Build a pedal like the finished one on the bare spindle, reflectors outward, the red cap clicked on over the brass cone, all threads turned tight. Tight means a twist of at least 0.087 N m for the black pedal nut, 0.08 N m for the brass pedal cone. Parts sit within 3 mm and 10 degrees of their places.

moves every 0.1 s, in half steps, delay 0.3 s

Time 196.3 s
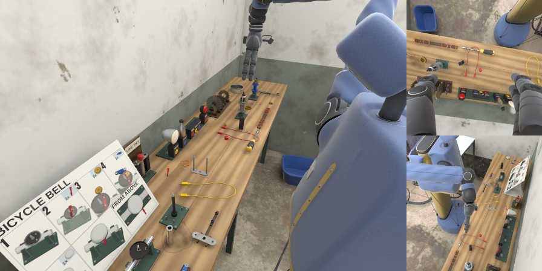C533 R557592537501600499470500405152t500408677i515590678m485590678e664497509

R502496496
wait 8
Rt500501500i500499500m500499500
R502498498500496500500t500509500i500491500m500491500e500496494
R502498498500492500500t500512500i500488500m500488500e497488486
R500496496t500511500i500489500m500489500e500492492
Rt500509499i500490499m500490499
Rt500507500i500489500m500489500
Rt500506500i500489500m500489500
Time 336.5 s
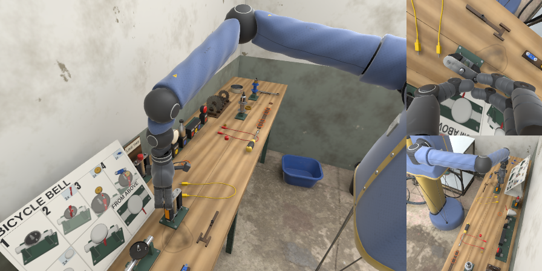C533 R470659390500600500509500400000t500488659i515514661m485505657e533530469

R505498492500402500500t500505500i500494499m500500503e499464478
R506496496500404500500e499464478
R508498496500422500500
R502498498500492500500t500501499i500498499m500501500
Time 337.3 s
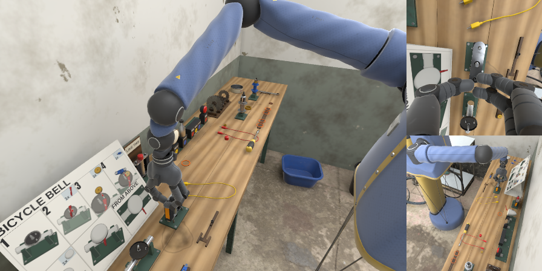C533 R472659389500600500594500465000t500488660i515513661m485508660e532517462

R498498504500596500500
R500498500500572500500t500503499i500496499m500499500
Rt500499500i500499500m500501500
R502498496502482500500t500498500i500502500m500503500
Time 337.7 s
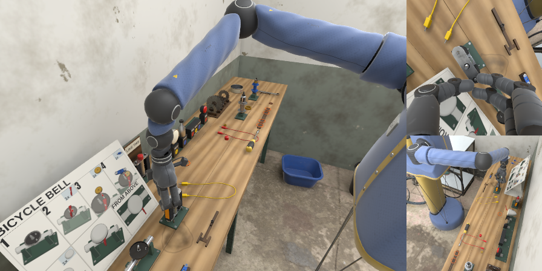C533 R470659390500600500541500409000t500488658i515514660m485506658e532526467

R501498492502436500500t500497500i500503500m500505501e497474484
R503498490500408500500t500497500m500504500e497464478
R505496492500402500500i500500499m500505501e499462480
R506496494500402500500t500505500i500494499m500498502e499462478
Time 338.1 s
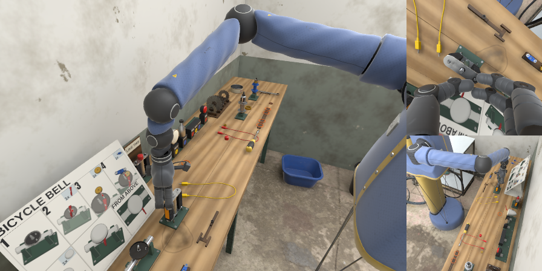C533 R470659390500600500512500401000t500488659i515513661m485505658e532530469

R506498494500406502500
R506498494500422500500
R502498498500490500500t500501499i500499499m500501500
R498498500500562500500t500503497i500497498m500500499e499528514
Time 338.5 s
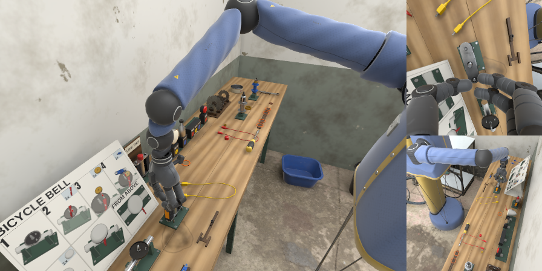C533 R471659389500600500578500438004t500486659i515515660m485511659e532520464

R496498502500594500500t500505496i500495497m500498498
R496498502500600500500t500506496i500494497m500497498
R496498504500598500500t500506496i500493496m500496498e499546520
R498498504500596500500
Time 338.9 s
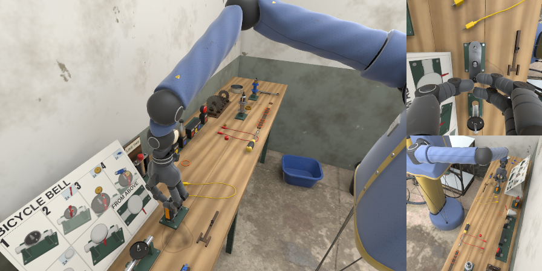C533 R471659389500600500589500454000t500488660i515513661m485508660e532519463

R500498500500572500500t500503498i500496498m500499500
R500498498500532500500t500499500i500499500m500502501
R502498496502482500500t500498500i500502500m500504501e498492492
R501498492502436500500t500497500i500503500m500505501
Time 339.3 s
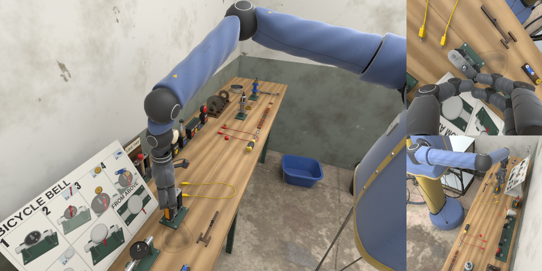C533 R470659390500600500533500406000t500488659i515513661m485505658e532529469

R503498490500410500500t500497500m500505500e497464478
R505498492500402500500i500500499m500506501e499458478
R506496494500402500500t500505500i500494499m500497501e499462478
R506498494500404500500m500497501
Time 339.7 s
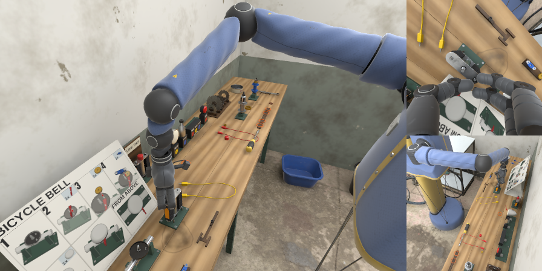C533 R470659390500600500524500403001t500487659i515514661m485507659e532528468

R506498494500422500500
R502498496500492500500t500501499i500499499m500501500e500498498
R498498500500564500500t500503497i500497497m500500499e499528514
R496498502500594500500t500505495i500495496m500498498
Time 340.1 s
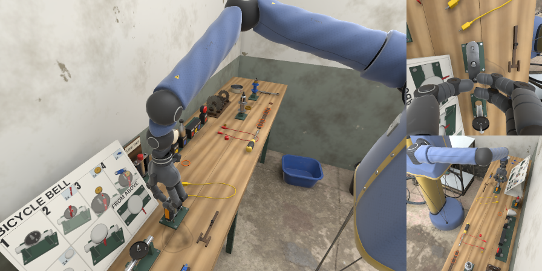C533 R471659389500600500588500453001t500488659i515513661m485509660e532519462

R496498504500598500500i500494497m500497498
R496498504500598500500t500506496i500493497m500497499e499542518
R498498504500596500500m500498499
R500498500502574500500
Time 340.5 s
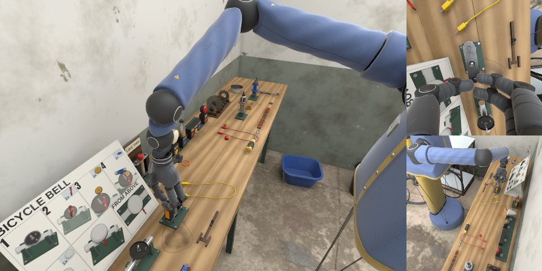C533 R471659389500600500572500430000t500488659i515513661m485508659e532522465

R500498500502532500500i500492496m500499500
hold
R502498498500500500500
hold
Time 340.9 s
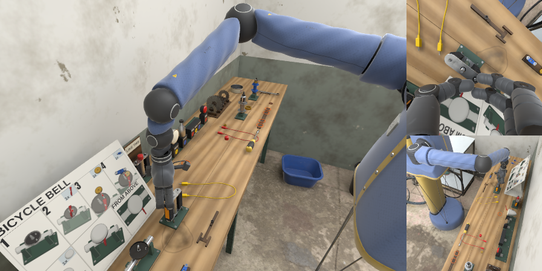C533 R470659390500600500512500401000t500489659i515514661m485505658e532530469

Rt500503498i500496498
R502498496500496500500t500499500i500499500
R502498496500474500500t500498500i500502500m500502500
R502498494500436500500t500497500i500503500m500503500e497476484
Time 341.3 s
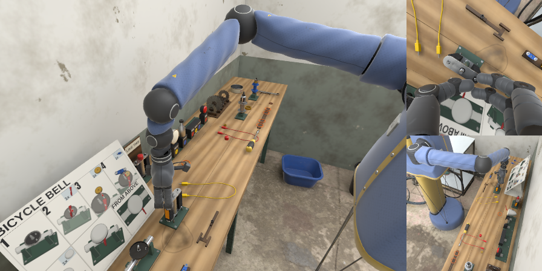C533 R470659390500600500509500400000t500489659i515514661m485505658e532531469

R503498490500410500500t500496500m500505500
R505496490500402502500i500500499m500507501
R505496492500402502500t500505500i500494499m500499502e496462474
R506498494500406500500e496460470
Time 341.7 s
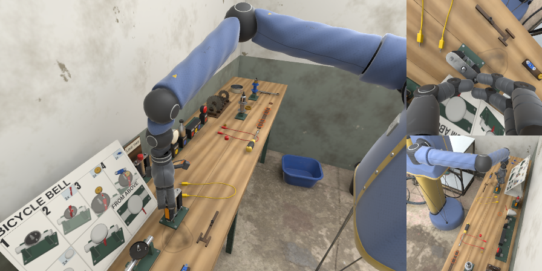C533 R470659390500600500524500403000t500487659i515514661m485505658e532528468

R506498494500422500500i500494500m500497502
R502498498500490500500t500501499i500498499m500501500
R498498500500562500500t500503497i500497497m500500499
R496500502500594500500t500505496i500495496m500498498e499542522
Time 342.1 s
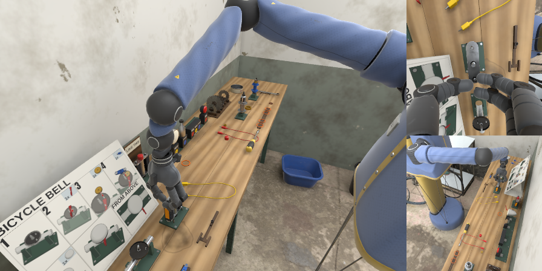C533 R471659389500600500583500445002t500487659i515513660m485510659e532518462

R496498504500598500500t500506495i500494496
R496498504500598500500t500506496m500497498
R498498502500596500500i500493497
R500498500502572500500t500503498i500496498m500499499e499528508
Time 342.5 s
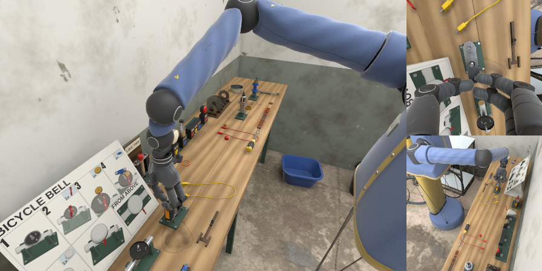C533 R471659389500600500572500430000t500488659i515513661m485508659e532522465

R500498498502532500500t500499500i500499500m500501501
R502498496500482500500t500498500i500501500m500503501
R502498494500436500500t500497500i500503500m500505501
R503496492500410500500t500497500e497464478
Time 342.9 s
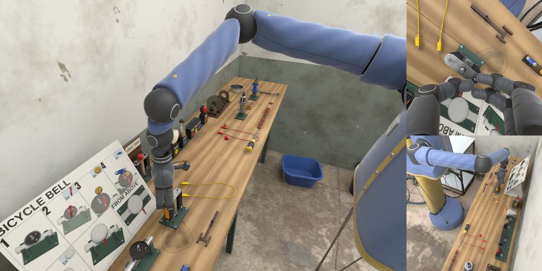C533 R470659390500600500513500401000t500488659i515513661m485505658e532530469

R505496490500402500500i500501500m500506501
R505496490500402502500t500505499i500494499m500498501
R506498494500404502500i500494499m500497501
R506498498500422500500t500506500i500494500m500496501e499470478
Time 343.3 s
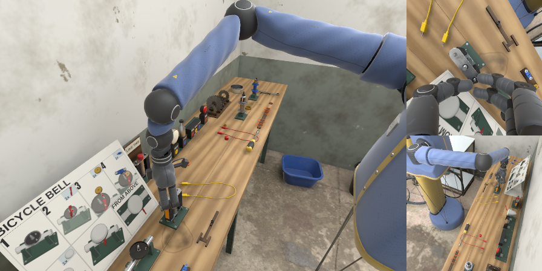C533 R471659390500600500541500409003t500486659i515515661m485508659e532525467

R502498498500492500500t500501499i500498499m500501500
R498498498500562500500t500502498i500496497m500500499
R496500502500594500500t500504496i500494496m500499498
R496498504500598500500t500506496i500494496m500497498e497546518
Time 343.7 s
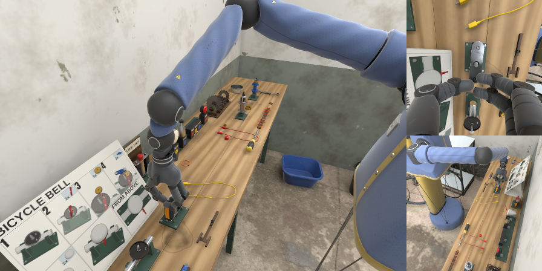C533 R472659389500600500594500465000t500488659i515513661m485508660e532517462

R496498504500598500500i500493496m500497498
R498498502500596500500e499540514
R500498502500572500500t500503498i500496498m500499500
R500498498500532500500t500499500i500499500m500501501
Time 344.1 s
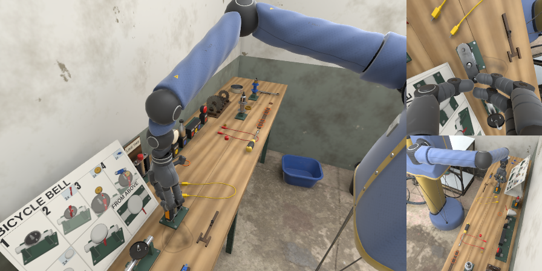C533 R471659389500600500565500424000t500488659i515513661m485508659e532525466

R502498496502482500500t500498500i500501500m500503501
R501498492502434500500t500497500i500503500m500505501
R503498492500410500500t500497500e497464478
R505498492500402500500i500501500m500505501
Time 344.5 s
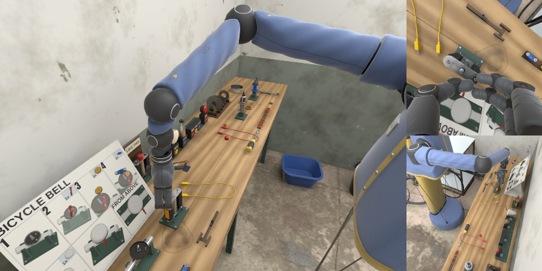C533 R470659390500600500510500400000t500488659i515513661m485506658e533531470

R505496492500402500500t500505500i500494499m500497501
R506498494500406500500
R506498496500422500500i500494499m500496501e499470480
R504498496500490500500t500501499i500498499m500501500
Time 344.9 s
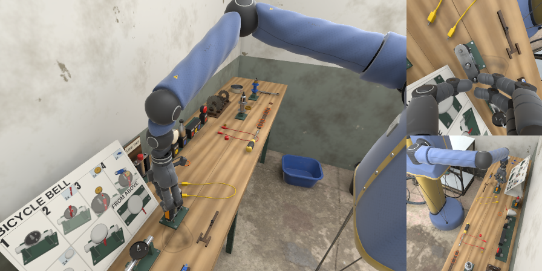C533 R471659389500600500565500424006t500485659i515515661m485511659e532523465

R498498498500562500500t500503497i500496497m500500499
R494498502500594500500t500505495i500495496m500499498e499544522
R496498504500600500500t500506495i500494496m500497498
R498498504500598500500t500507496i500493496m500497498
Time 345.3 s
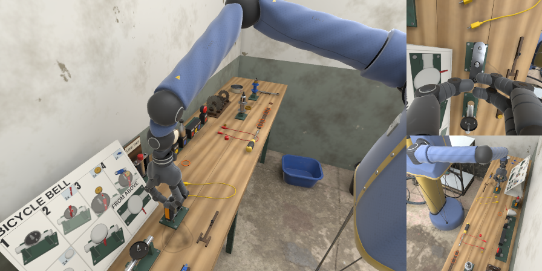C533 R472659389500600500594500465000t500488660i515513662m485507660e532518462

R498496504500596500500e501540520
R498496502502574500500
R500498498502534500500i500492496m500499500
R502498496500508500500
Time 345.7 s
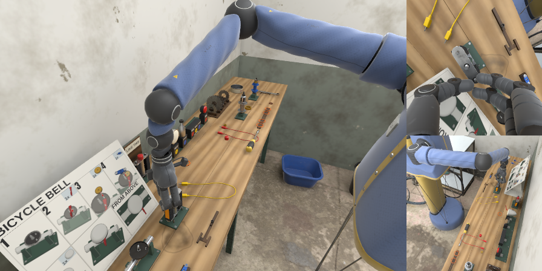C533 R471659390500600500549500413000t500488659i515513661m485507658e532528468

hold
hold
R500498498500498500500t500503498i500496498
R502498496500488500500t500499500i500499500
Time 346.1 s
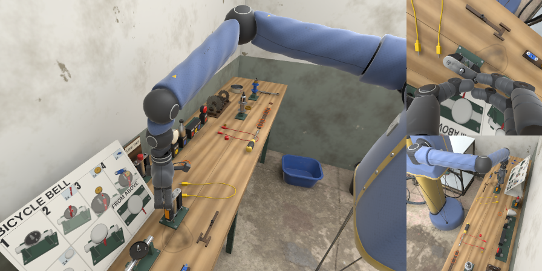C533 R470659390500600500508500400000t500488659i515513661m485505657e532531469

R502498494502454500500t500498500i500502500m500502500
R503498492502420500500t500497500i500503500m500503500e495468476
R503496490500406500500t500496500m500505500e497462476
R505496492500402500500i500501500m500506502e499464480
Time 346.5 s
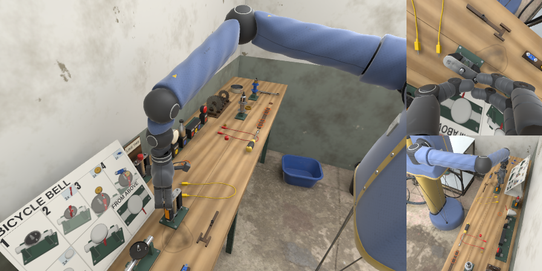C533 R470659390500600500513500401000t500488659i515513661m485505657e532531470

R508498494500404500500t500506500i500493499m500499503e499466480
R506498494500408502500t500506500i500493499e499464478
R504498496500452500500
R500498498500530500500t500501498i500498498m500500499
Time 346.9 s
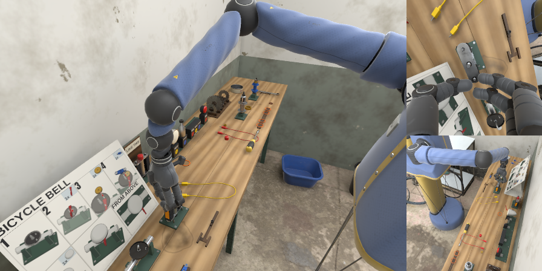C533 R471659389500600500572500431005t500485659i515516661m485509658e532522465

R496498500500582500500t500503497i500496497m500500499
R496498504500598500500t500506495i500494496m500498498e499546522
R496498504500600500500m500497498
R498498504500598500500t500507496i500493496m500497498
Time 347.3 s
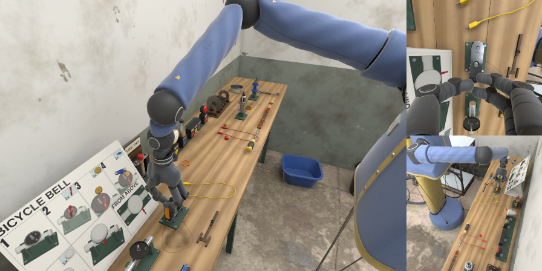C533 R471659389500600500588500453000t500488660i515513662m485507660e532519463

R500498502500588500500t500505497i500494497e501536516
R500498500500552500500t500502499i500498499m500501501
R500498498500506500500t500499500i500501500m500503501
R502498494502456500500t500497500i500502500m500504501
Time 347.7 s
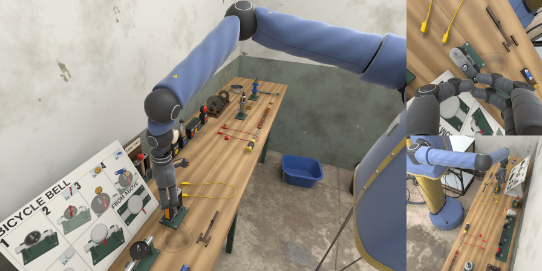C533 R471659390500600500541500409000t500488659i515513661m485505658e532529468

R503498492502420500500t500495500i500504500m500505501
R503498490500404500500t500496500i500502500m500506501e497464478
R505498492500400500500t500498500i500500499m500506501e499458478
R505496492500404500500t500506500i500493499m500497501e499462478
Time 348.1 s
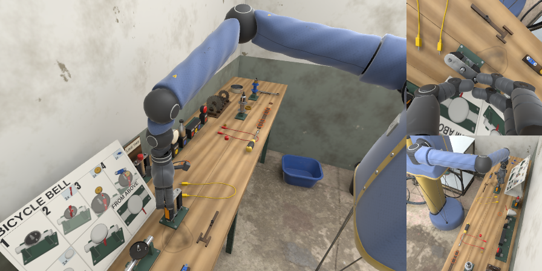C533 R470659390500600500525500403000t500488659i515514661m485507659e532529468

R506496494500408502500m500496501e499466478
R504498496500454500500
R500498498500530500500t500501499i500498499m500500499
R496500500500582500500t500503497i500496497m500499498
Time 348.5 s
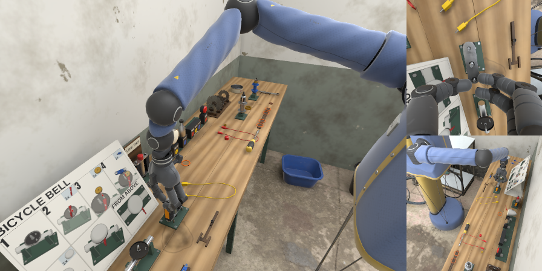C533 R471659389500600500584500445006t500485659i515515661m485512660e532520463

R496500504500598500500t500505495i500495496m500498497e499546522
R496498504500598500500t500506495i500494496m500497498
R498498504500598500500t500506496m500497499
R500498502500588500500t500505498i500495498e501538516
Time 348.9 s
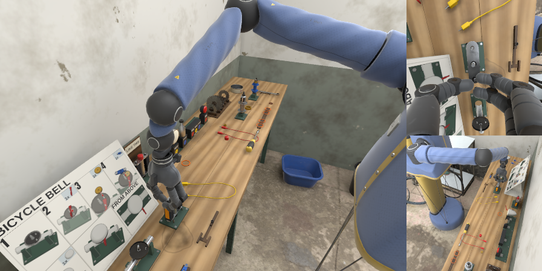C533 R471659389500600500584500445000t500487660i515512661m485508660e532522464

R500498500500552500500t500501499i500498499m500501500
R500498498500508500500t500499500i500501500m500503500
R502498494502458500500t500497500i500502500m500504501
R503498492502420500500t500496500i500503500m500504501e495470478
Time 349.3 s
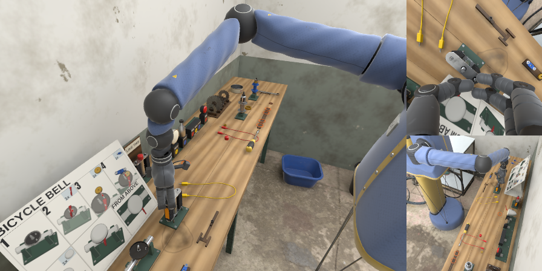C533 R470660390500600500525500403000t500488659i515513661m485506658e532530469

R503496490500404500500t500497500i500501500m500505501e497462478
R505496492500400500500i500500499m500505501e499462480
R508498494500402500500t500506500i500494499m500497502e499464478
R506498494500408502500m500497501e499466478
